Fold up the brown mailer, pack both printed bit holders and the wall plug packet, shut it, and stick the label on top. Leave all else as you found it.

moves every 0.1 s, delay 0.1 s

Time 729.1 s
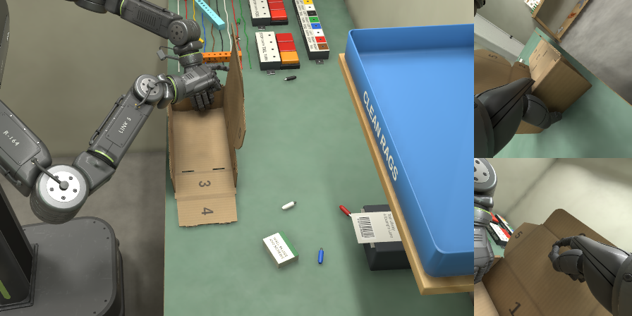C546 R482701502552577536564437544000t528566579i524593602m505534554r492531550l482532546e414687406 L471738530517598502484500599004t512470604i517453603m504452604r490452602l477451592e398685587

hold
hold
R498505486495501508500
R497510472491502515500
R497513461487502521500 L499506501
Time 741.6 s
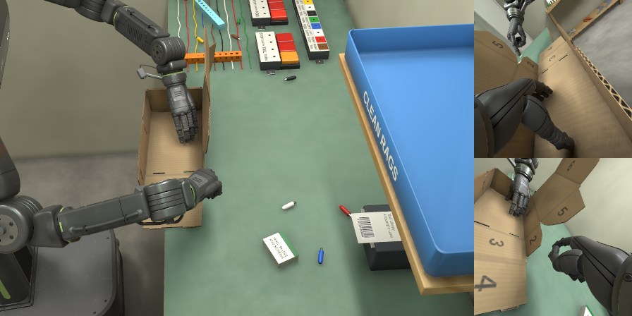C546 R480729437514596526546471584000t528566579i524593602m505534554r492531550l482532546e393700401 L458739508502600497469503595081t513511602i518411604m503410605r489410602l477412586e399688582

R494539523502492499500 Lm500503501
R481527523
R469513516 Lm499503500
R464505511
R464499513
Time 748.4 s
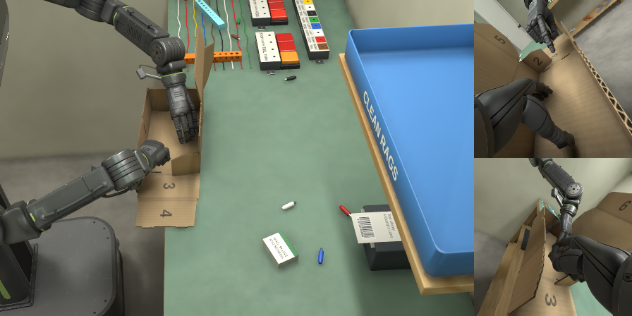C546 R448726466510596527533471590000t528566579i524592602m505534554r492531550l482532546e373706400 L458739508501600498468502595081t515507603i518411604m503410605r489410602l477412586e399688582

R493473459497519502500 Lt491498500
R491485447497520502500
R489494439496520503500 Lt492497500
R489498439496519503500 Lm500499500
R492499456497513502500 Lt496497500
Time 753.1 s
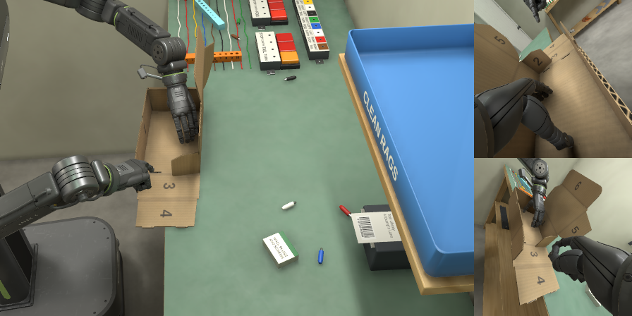C546 R444717437514598516565479573000t528566579i524592602m505534554r492531550l482532546e356698391 L459739508501600498469502595081t513509602i518411604m503410605r489410602l477412586e399688582

Lt505498500
hold
Lm499503501
Lt504498501
Lm499503502
hold
hold
hold
Lt504498500
Lm500502501
hold
Lm500503501
Lt503498501
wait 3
Lt503498500
hold
Lm500503500
hold
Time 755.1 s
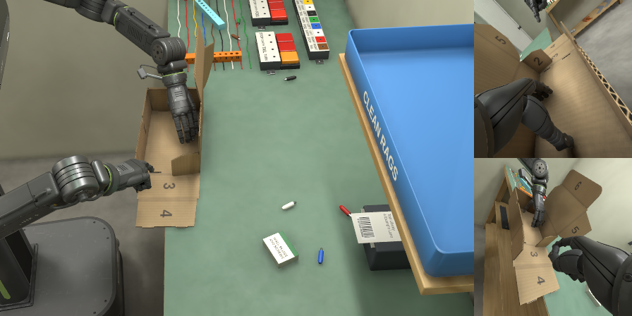C546 R444717437514598516565479573000t528566579i524592602m505534554r492531550l482532546e356698391 L459739508501600497469503595081t513509602i518411604m503410605r489410602l477412586e399688582

hold
hold
hold
R479507503501500499500 Lm500503502
R460516504e452505518
R448527507503499498500e435505527
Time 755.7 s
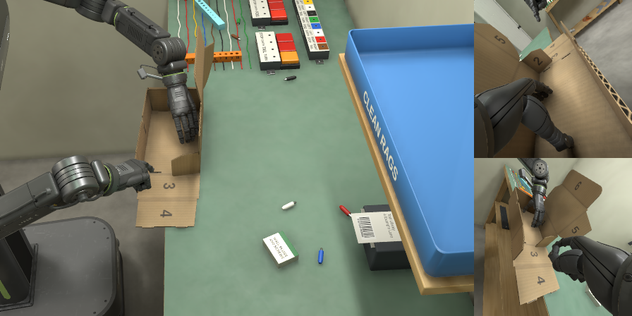C546 R441718437514598516565478573000t528566579i524592602m505534554r492531550l482532546e349699393 L459739508501600498469503595081t514509602i518411604m504410605r489410602l477412586e399688582

R452535508504498497500e439502530
R470546512505497496500 Lm500504501
R490551515505497496500
R510543516503498497500 Lm501504501
R524529515
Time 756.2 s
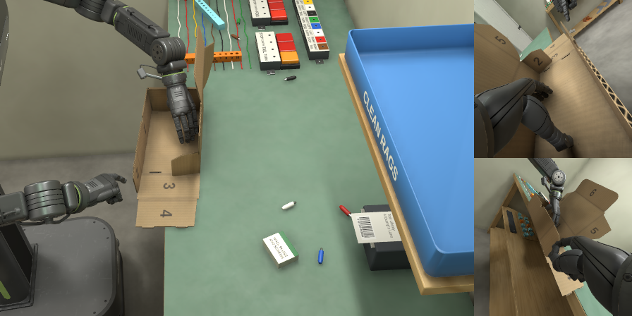C546 R427735441519595523561470573000t528566579i524592602m505534554r492531550l482532546e334702403 L459739508501600497469503595081t513509602i518411604m503410605r489410602l477412586e399688582

R533513513500499499500 Lm501504501
R538504511500497500500
R538499514500494500500
R536498518500490500500i500501499 Lm501505501
R531498525500485500500e549509500
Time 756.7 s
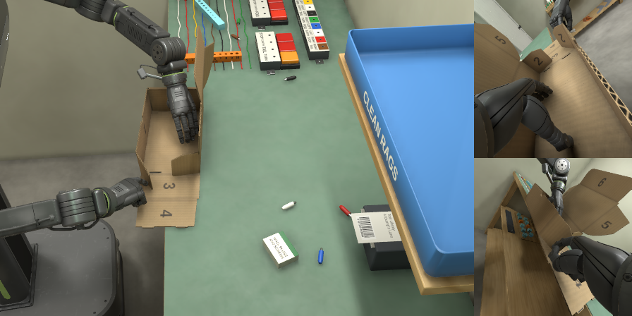C546 R441740448518595525557469576000t528566579i524591603m505534554r492531550l482532546e352708403 L459739508501600497468503595081t513509602i518411604m503410605r489410602l477412586e399688582

R525498530500482500500i500502499
R516498535500482500500
R506499538500483500500
R495500537500484499500i500503499
R487499533500485500500
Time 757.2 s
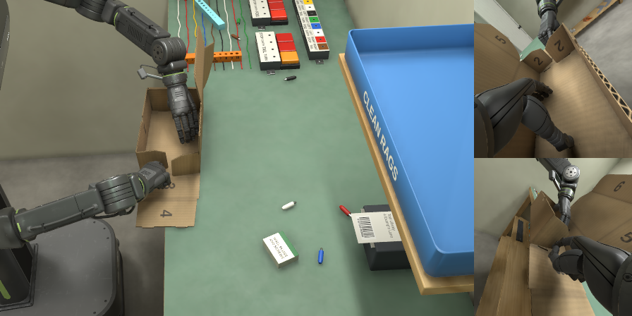C546 R448740461511595528537470588000t528566579i524591602m505534554r492531550l482532546e368710406 L459739508501600497468503595081t514509602i518411604m504410605r489410602l477412586e399688582

R489491523i500503499
R494480513500498500500
R499464502499506500500 Lm500505502
R500453495499512501500e499496493
R498449486498517501500e497488482
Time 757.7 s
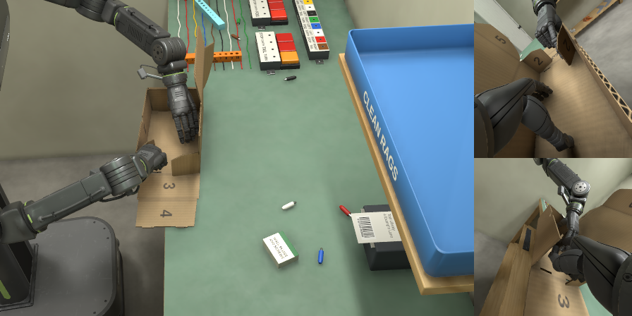C546 R445732468510595528531470590000t528566579i524593601m505534554r492531550l482532546e370709404 L459739508501600497469503595081t514509602i518411604m504410605r489410602l477412586e399688582

R496453476497519502500e492482474
R491467461496520502500i501499500e479478471
R488482446496521503500
R485493437496521503500
R485497437496520503500i500499501
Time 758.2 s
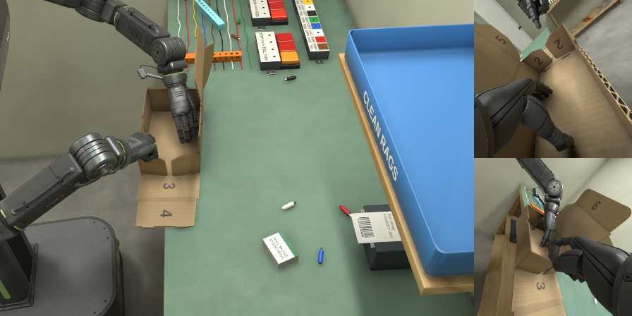C546 R443717453514597520556476579000t528566579i525593601m505534554r492531550l482532546e360702394 L459739508501600497469503595081t514509602i518411604m503410605r489410602l477412586e399688582

R488499455497514502500
R494500476
hold
Lm500506501
hold
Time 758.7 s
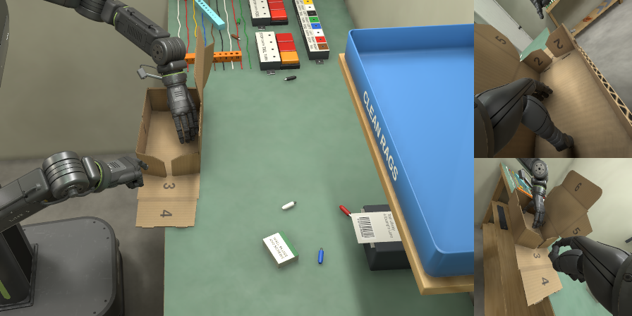C546 R440717438514598515568479570000t528566579i525592602m505534554r492531550l482532546e352699393 L459739508501600497469503595081t513509602i518411604m503410605r489410602l477412586e399688582

hold
hold
hold
hold
hold
hold
hold
hold
hold
hold
hold
Lm501506501
hold
hold
hold
hold
hold
hold
hold
hold
hold
hold
hold
hold
hold
hold
Lm500506502
hold
hold
hold
hold
Lm500506501
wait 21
Rt499494507i499500500m500499504
Rt497477520i497499501m500500520r500498511l501498504 Lm501506502
Rt492448527i495498502m499522545r499508538l501498523
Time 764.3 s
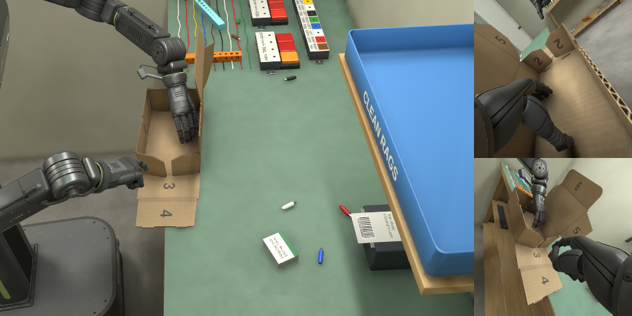C546 R440717438514598515568479570000t528563583i524592602m505533556r492531550l482532546e352699393 L459739508501600497469503595081t513509602i518411604m503410605r489410602l477412586e399688582

Rt489435519i494497502m499550547r498539552l498518542
Rt488446506r498554541l493549538
Rt491466497m500534509r499552517l493557518
Rm500518499l498537501
Rm500510499r500513498l501514495 Lm500506501
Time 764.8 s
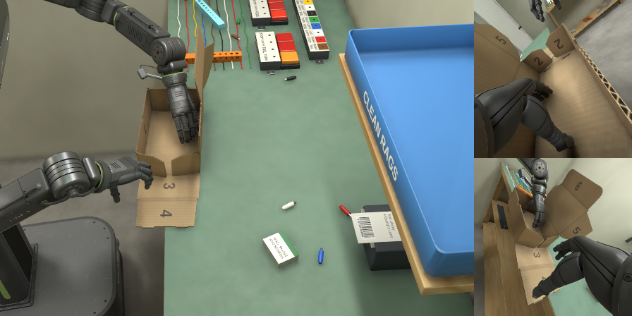C546 R440717438514598515568479570079t514493605i518589604m504581606r490582604l476578591e352699393 L459739508501600497468503595081t514509602i518411604m504410606r489410602l477412586e399688582

Rl501507496
hold
Rl499504498
hold
hold
hold
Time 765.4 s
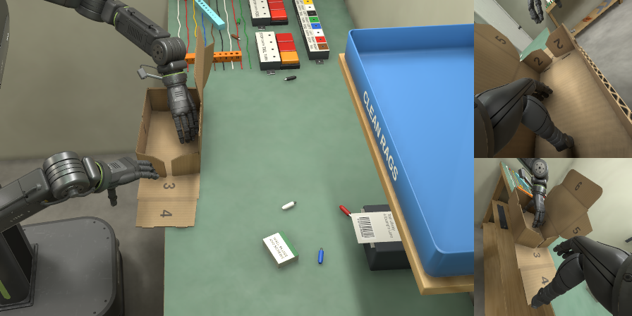C546 R440717438514598515568479570081t513489603i518589604m504589605r490590602l476588586e352699393 L459739508501600497469503595081t514509602i518411604m503410605r489410602l477412586e399688582

hold
R492504497503511504500
R485509493506522508500
R477516490509530510500
R474523489510530509500
R472535491510524504500e447509543
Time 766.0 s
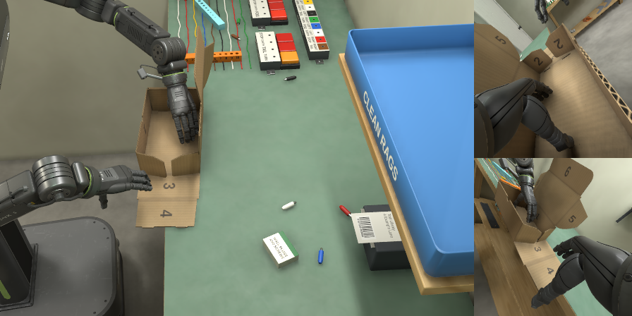C546 R434721435510597520587482546081t513489603i518589604m504589605r490590602l476588586e340702400 L459739508501600497469503595081t513509602i518411604m503410605r489410602l477412586e399688582

R471546494510516498500e446503546
R471552497509509493500
R473554498508506491500
R478554499507504490500
R486552499506503489500
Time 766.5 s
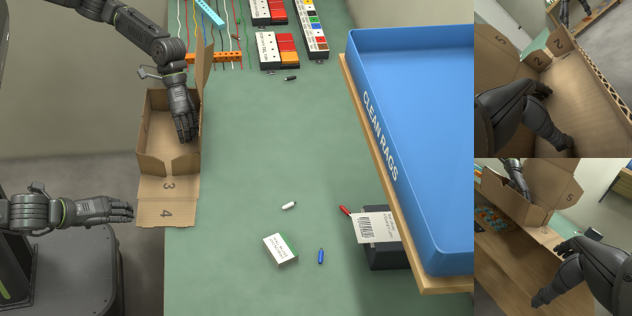C546 R423742434521592532591470528081t513489603i518589604m504589605r490590602l476588586e320701416 L459739508501600497469503595081t513509602i518411604m503410605r489410602l477412586e399688582

R497547499505502488500e500504508
R508541499504501489500e512512506
R520532499502501492500e522517504 Lm501506501
R529523500501500495500e528520502
R534516500
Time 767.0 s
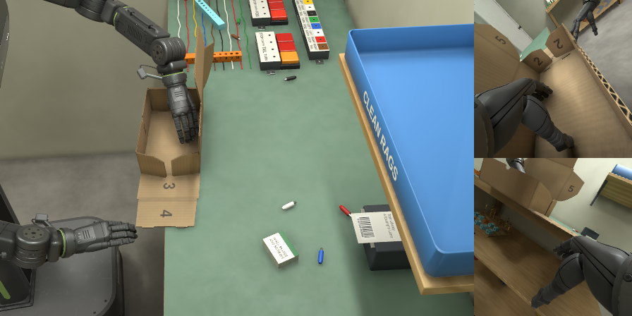C546 R427759433534586537586455524081t513489603i518589604m504589605r490590602l476588586e325706419 L459739508501600497469503595081t513509602i518411604m503410605r489410602l477412586e399688582

R534509499
R524491497
R512471495
R503457495
R500452498499500500500
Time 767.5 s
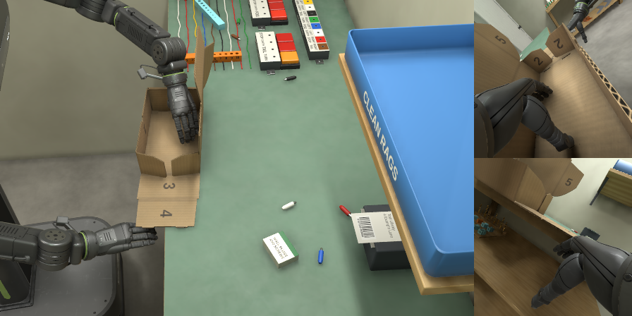C546 R436754432534586537586455524081t513489603i518589604m504589605r490590602l476588586e331707414 L459739508501600497469503595081t514509602i518411604m504410605r489410602l477412586e399688582

R499451503499500502500
R498454506499500503500
R498468506
R499483504
hold
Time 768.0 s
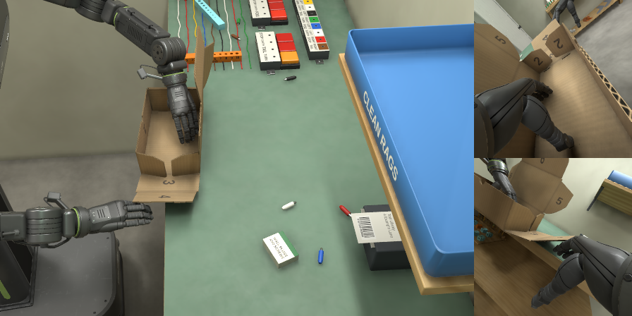C546 R436738433532588536587458525081t513489603i517589604m504589605r490590602l476588586e329702408 L459739508501600497469503595081t513509602i518411604m503410605r489410602l477412586e399688582

hold
Ri500501500 Lm500506502
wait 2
Ri501502499
hold
Ri501503499
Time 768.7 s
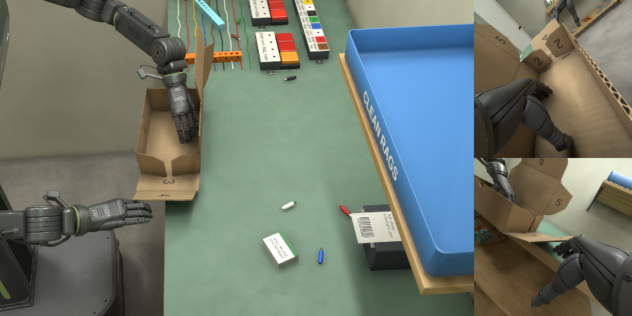C546 R436738433532588536587458524081t513489603i518587605m504589605r490590602l476588586e329702408 L459739508501600497469503595081t513509602i518411604m503410605r489410602l477412586e399688582

hold
Ri500504498
Ri500503499
hold
R501495503499499501500i500503499 Lm501506501
R503483508496497503500
R505471513493495505500
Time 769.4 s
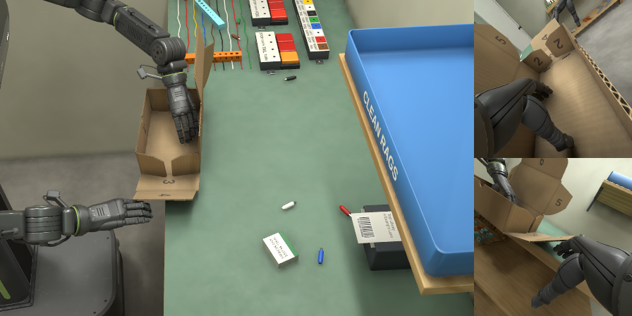C546 R436737434532588536587458525081t513489603i518590604m504589605r490590602l476588586e329702407 L459739508501600497469503595081t513509602i518411604m503410605r489410602l477412586e399688582

R507464516491493507500
R508463518490492506500
R510466522490489504500i500499500
R511469525491486501500e538502481
R513472528491483499500
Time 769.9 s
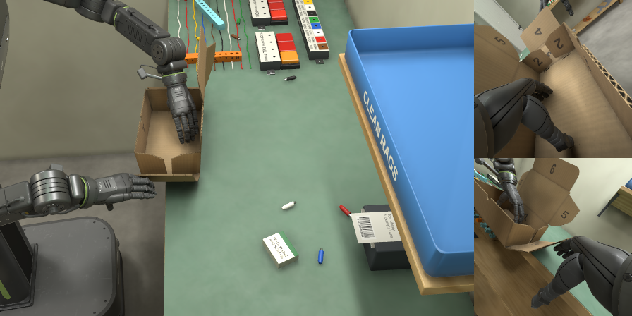C546 R439723441521594527586469540081t513489603i518590604m504589605r490590602l476588586e341703400 L459739508501600497468503595081t513509602i518411604m503410605r489410602l477412586e399688582

R514474529492482497500
R515476531492481495500
R515480532493479493500
R516486533495477490500
R518493534496475488500
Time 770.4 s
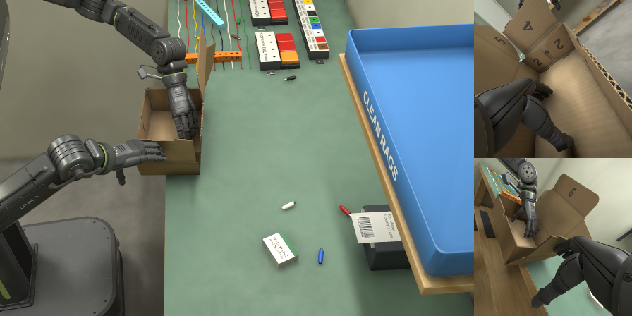C546 R445713453520596521569471566081t513489603i517588604m504589605r490590602l476588586e361701393 L459739508501600497468503595081t514509602i518411604m504410605r489410602l477412586e399688582

R520501533497474486500e537499500
R521508531497473485500i501502499e535500504
R522515528498473485500e532502508
R521521524496474486500i501503499e530503510
R520527520494477487500i501501500 Lm500506502
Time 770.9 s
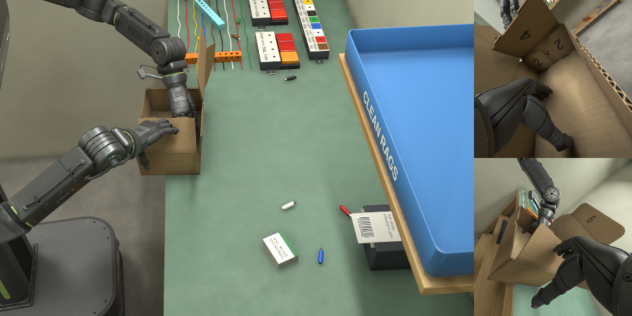C546 R454715466531591527531464588081t513489603i518588604m504589605r490590602l476588586e376701395 L459739508501600497468503595081t514509602i518411604m504410605r489410602l477412586e399688582

R516531513491480489500i500499501
R513533505488484493500i500496501
R508529498487488497500i500494502
R505519497490494499500i500494502
Ri499494502
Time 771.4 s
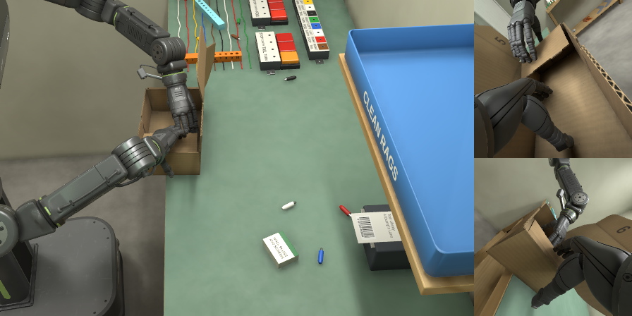C546 R460727470535591523503474597081t513489603i518588604m504589605r490590602l476588586e385701398 L459739508501600497469503595081t514509602i518411604m503410605r489410602l477412586e399688582

R501502499498500500500i499493502
hold
R500500500i499493501
hold
hold
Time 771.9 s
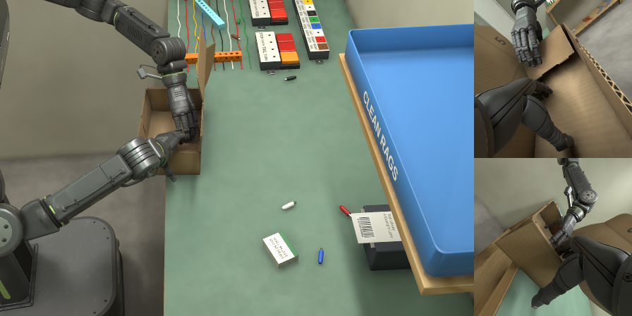C546 R460729470535591521502477597081t513489603i518585605m504589605r490590602l476588586e385701399 L459739508501600497469503595081t513509602i518411604m503410606r489410602l477412586e399688582

Ri499493502 Lm500507501
Ri499492502
hold
Ri499492502
Lm501507501
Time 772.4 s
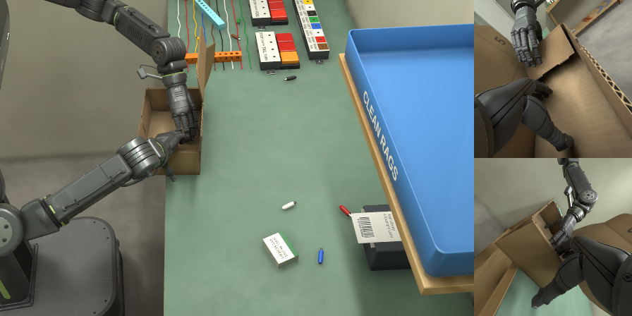C546 R460729470535592521502477597081t513489603i517583606m504589605r490590602l476588586e385701399 L459739508501600497469503595081t513509602i518411604m503410605r489410602l477412586e399688582

hold
Ri500493501
Ri500494501
Ri500496500
hold
hold
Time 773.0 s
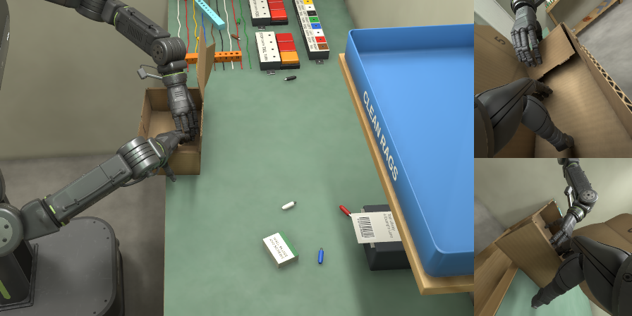C546 R460729470535592521502477597081t513489603i518582606m504589605r490590602l476588586e385701399 L459739508501600497469503595081t514509602i518411604m504410605r489410602l477412586e399688582

hold
Ri499494501
Ri499495501 Lt502498501
Ri500494501
hold
Ri500493502 Lm500507502
hold
Ri500492502
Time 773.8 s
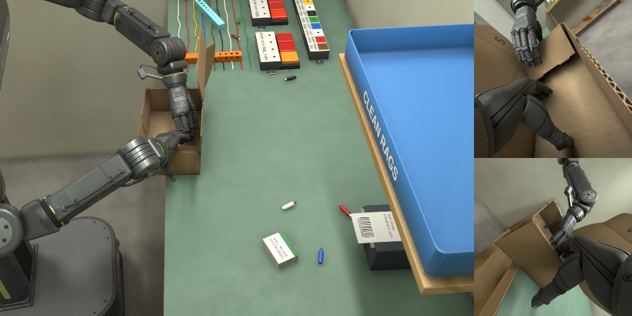C546 R460728470535592521502477597081t513489603i517582606m504589605r490590602l476588586e385701398 L459739508501600497468503595081t514509602i518411604m503410605r489410602l477412586e399688582

Ri500493501
Ri500494501
Ri500496500
hold
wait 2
Ri500494501
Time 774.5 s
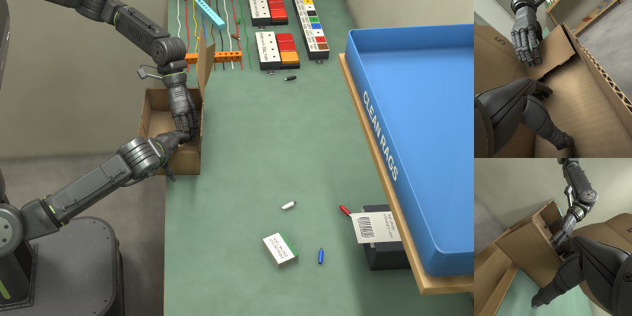C546 R460729470535592521502477597081t513489603i517582606m504589605r490590602l476588586e385701398 L459739508501600497469503595081t513509603i518411604m503410605r489410602l477412586e399688582

Ri500494502
hold
Ri500495501 Lm500507501
hold
R499501500499500501500t500508501i500501500m500496500r500496500l500497502
R498503502496500503500t500514501i500504499m500491500r500491500l501493504
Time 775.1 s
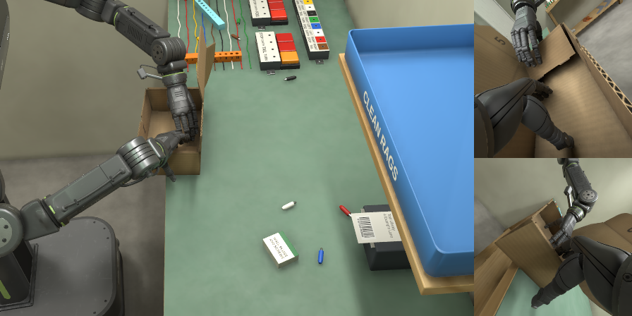C546 R460729470534592521502477597081t513491604i517582606m504589605r490589602l476588586e385701398 L459739508501600497469503595081t513509603i518411604m503411605r489410602l477412586e399688582

R496505503493499506500t500516501i500504499m500488500r500489500l501491504
R495506504491499508500t500513500i500502499m500488500r500489500l501491504 Lm501506501
R495506504490499508500t500509500m500499500r500494500l500493503
R494506504490499508500i501498500m501500500r499500500l500501500
R494506504491498508500m500501500
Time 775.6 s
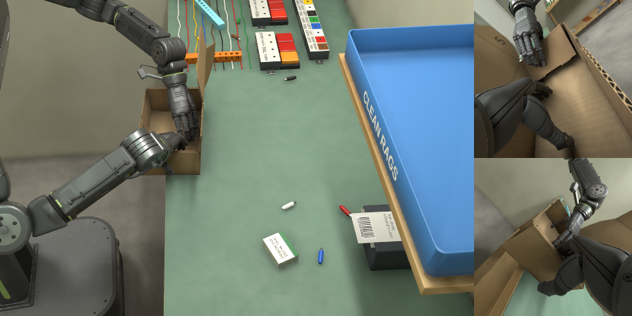C546 R458731470525596510503489599060t513510604i517583606m503581605r490577602l477577591e390700400 L459739508501600498469503595081t514509603i518411604m504411605r489410602l477412586e399688582

R496507502492499506500t500507500i501494500m500494500r500499500l500499500
R498508500493499504500t500506500i501496500r500499500
R499509499494500503500i500497499
R500508498495500502500i500499499m500497500l500498501e507496499
R500509498495500502500t500502499e508494497
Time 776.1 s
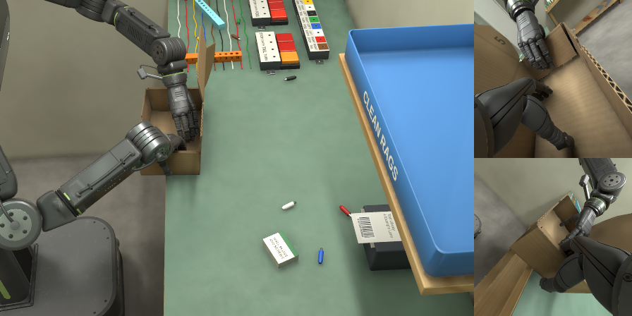C546 R457734470519598500502499600048t513516604i517577607m503575605r489577602l477576591e393700401 L459739508501600498468503595081t514509603i518411604m504411605r489410602l477412586e399688582

R500508498496500502500t500503499i500498499m500496500l500497501e508493496
Ri500497499l500497500
Rt500502500m500496500l500497500
R500501500499500500500t500503500i500497500m500496500l500498500
Rt500503500m500495500l500498500
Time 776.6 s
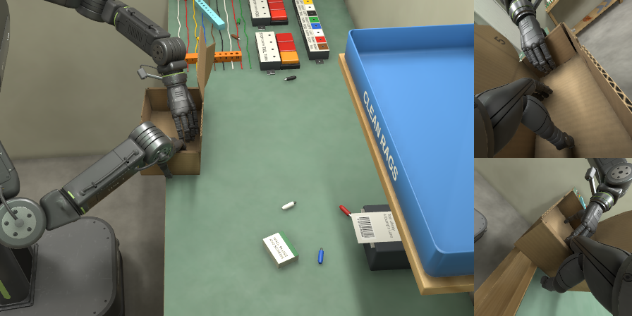C546 R457736469517599497502503600042t513519604i517574605m503573605r489577602l477571592e395698400 L459739508501600498468503595081t514509603i518411604m504410605r489410602l477412586e399688582

Rt500504500i500496500l500497500 Lm500506502
Rt500504499i500496500m500495500r500499500
Rt500505499i500496500m500495500l500498500
Rt500506499i500495500m500494500l500498500
Rt500492502i501497500m500498500r500493500l500499500
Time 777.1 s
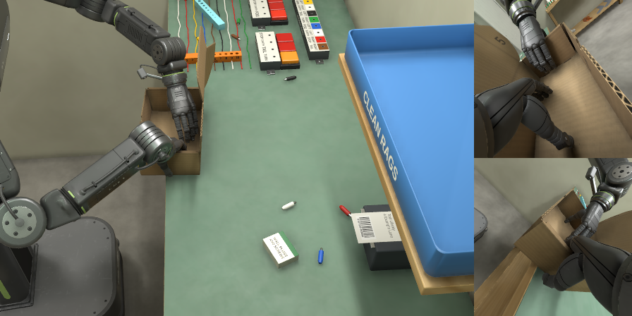C546 R457736470517598496502503600032t513525603i517571606m503570605r489576602l477568592e395698400 L459739508501600497469503595081t514509603i518411604m503410605r489410602l477412586e399688582

Rt501503502i501496500m500496500r500486500l500487500
Ri501488500m500490501r499488501l499485500 Lm500506501
Ri501486499m500491502r499485498l500485499
Ri502484498r499484496l501485498
Ri502483497r499484496l501486497
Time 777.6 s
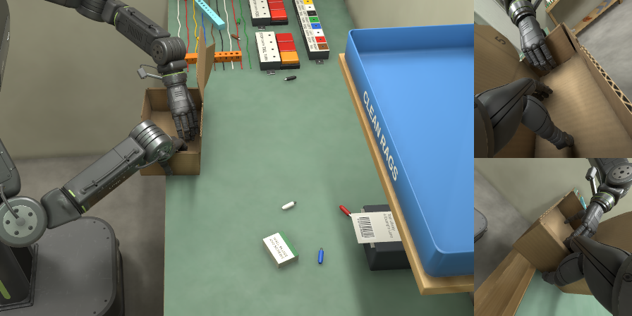C546 R457736470517598496502503600026t514525605i519563606m503564607r488560602l476556592e396698401 L459739508501600498469503595081t515508603i518411604m504411605r489410602l477412586e399688582

Rt500506498i501483496m500496500r500485495l502486496
Rt500511497i499484496m500496500r501485494l503487496
Rt500513496r502488495l504488496 Lt500499500
Rt500516495i499491497m500498500r502491496
R500499499t500518494i499492497l503493497 Lm499504501
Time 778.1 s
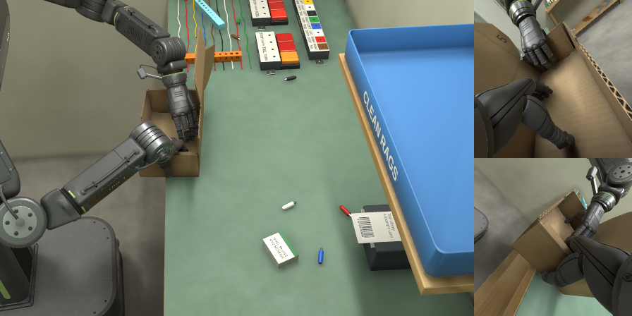C546 R457737470517599496501504600015t515526605i520549603m503558607r487547598l476545590e396698401 L459739508501600497468503595081t515508603i518411604m504411605r489410602l477412586e399688582

Rt500520493i499493497r502494497l502494497 Lt499499500
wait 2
Lt499498500
Lm500503501
hold
R500498502 Lt498498500
Lm500503501
hold
R500498502
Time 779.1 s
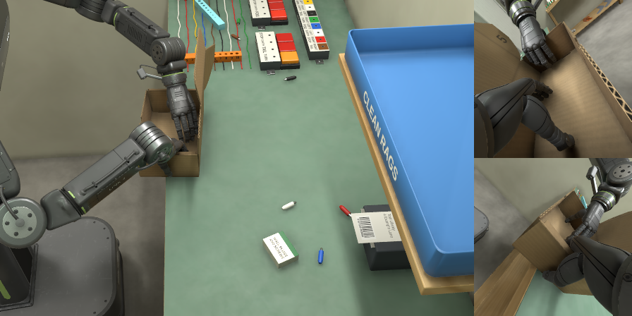C546 R457737469517599496502504600011t514528604i520545602m503558607r488545597l476544590e396698400 L459739508501600497468503595081t515509602i518411604m503411605r489410602l477412586e399688582

Lm500502501
hold
Lt497498501
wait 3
R500497502t498501500i497509504m500490498r501508505l501503502 Lm500501501
hold
R500497502m500491498 Lt496498500
Rm500493499r501503501 Lm500501501
Ri500501500m500494500 Lm500501501
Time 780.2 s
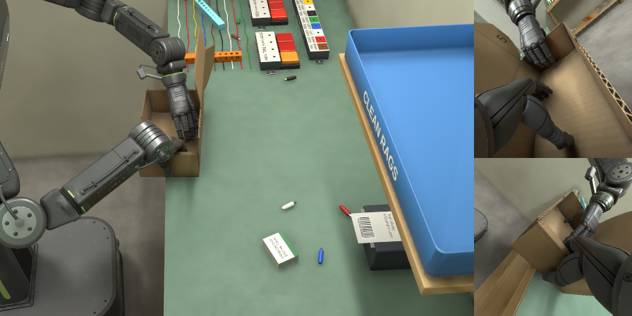C546 R457736469517598496502504600012t513526605i517554606m503547605r489553602l477547592e396698400 L458739508501600497468503595081t514508603i518411604m503411605r489410602l477412586e399688582

Rm500495500
Rt500512497i500494499m501499499r500499500 Lm500501501
Rt502528489i500486495m501496496r500498499 Lt496498500
Rt505539478i499480491m501492494r500496499l500499500
Rt505540476i499483492m501490494r500496499 Lt495498500m500500501
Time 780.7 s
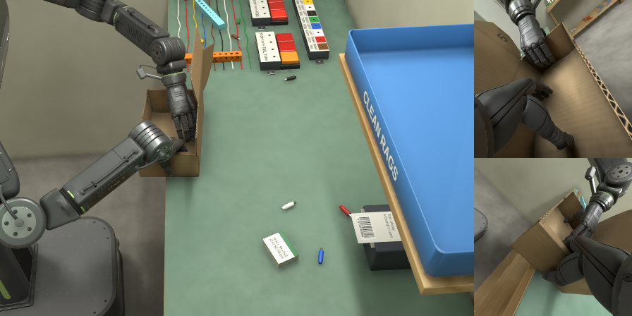C546 R457736469517598496502504600004t513529605i517546603m504546605r490551601l477547592e396698400 L458739508501600497468503595081t514508602i518411604m503411605r489410602l477412586e399688582

Rt505538477m501488493l500498499
Rr500497499
Rm499487493
Lt495498500
R500498503
